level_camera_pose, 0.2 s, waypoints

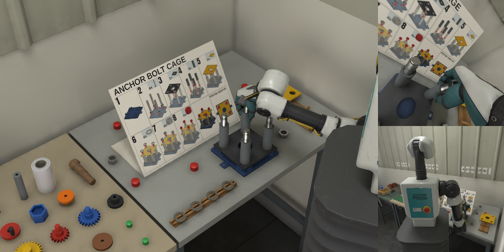R 164 1129 1339, 2 100 5, -54 -3 84, 23, tips 16 30 125, 21 68 125, 4 67 126, -10 41 66, -22 39 60. Base. Camera 1237, -1 66 75, 100 2 0
R541782585502600505446497584023t500500500i500500500m500500500r500500500l500500500 B500500500

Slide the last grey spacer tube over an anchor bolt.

Rt499499500i500501500m500501500l501500500
